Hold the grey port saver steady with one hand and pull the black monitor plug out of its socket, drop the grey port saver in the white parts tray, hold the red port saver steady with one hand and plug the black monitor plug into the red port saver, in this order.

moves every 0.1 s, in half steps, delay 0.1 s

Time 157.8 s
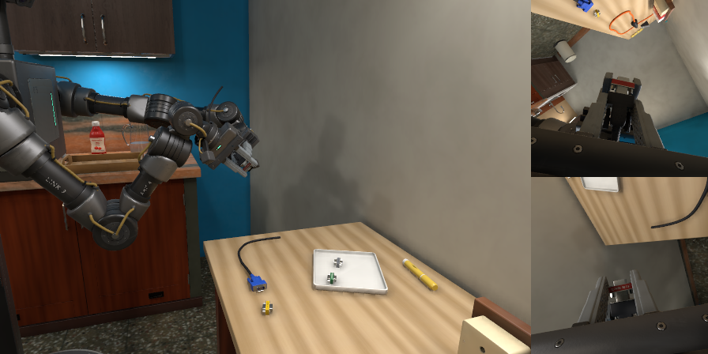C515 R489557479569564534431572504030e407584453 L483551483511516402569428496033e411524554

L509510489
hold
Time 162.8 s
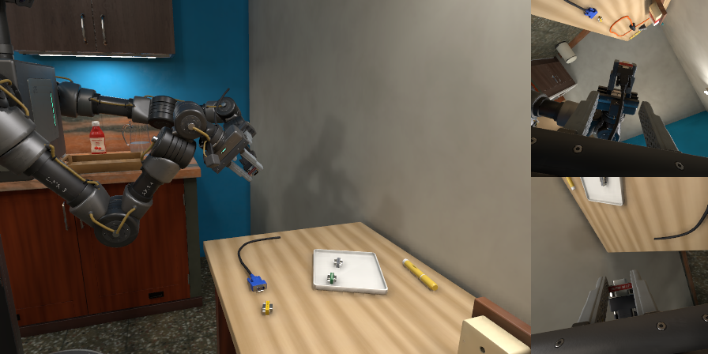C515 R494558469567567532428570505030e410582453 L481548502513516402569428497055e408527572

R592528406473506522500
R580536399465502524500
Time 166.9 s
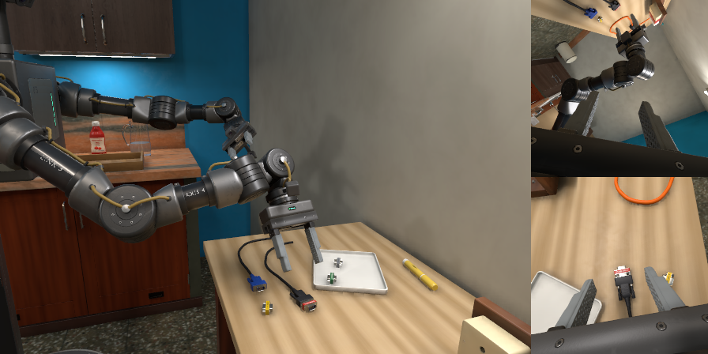C515 R517590412527581448411500454073e434562409 L481548502513516402569428497055e408526572

R495478510
R498490504
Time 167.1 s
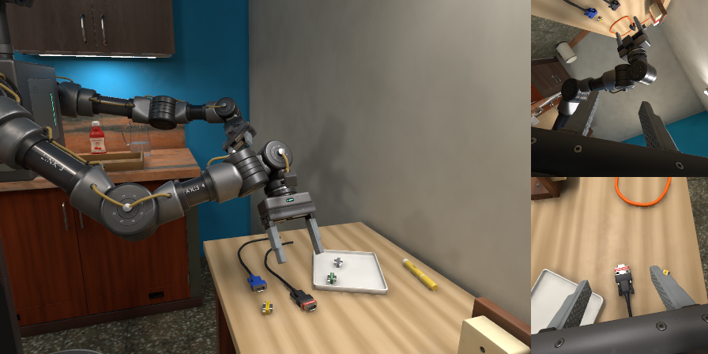C515 R516587413527581447411500454080e434561410 L481548502513516402569428497055e408526572

hold
hold
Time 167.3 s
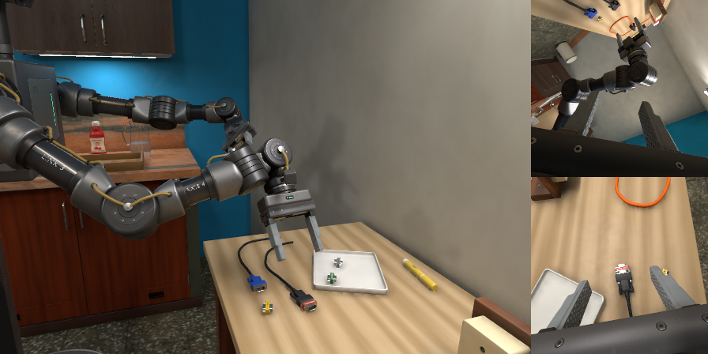C515 R516586414527581447411500454080e435561410 L481548502513516402569428497055e408527572

hold
hold
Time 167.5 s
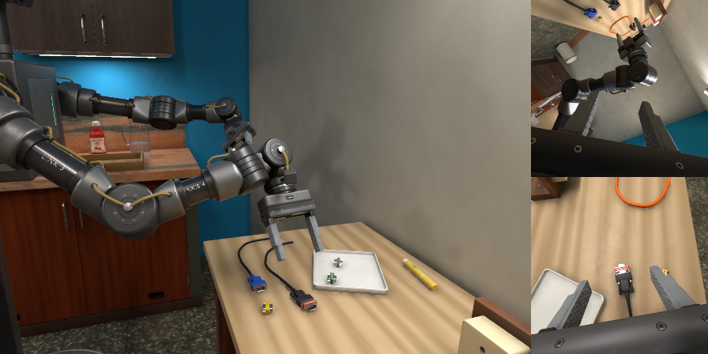C515 R516586414527581447411500454080e435561410 L481548502513516402569428497055e408527572

hold
hold
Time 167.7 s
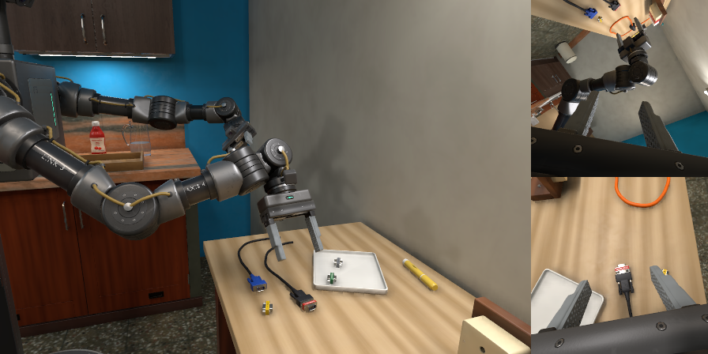C515 R516586414527581447411500454080e435561410 L481548502513516402569428497055e408527572

hold
hold
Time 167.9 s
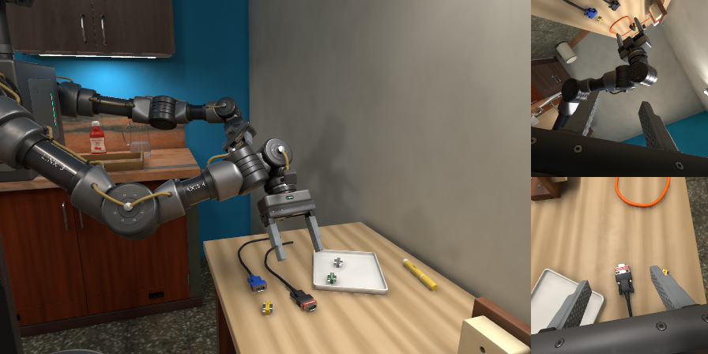C515 R516586414527581447411500454080e435561410 L481548502513516402569428497055e408527572

done
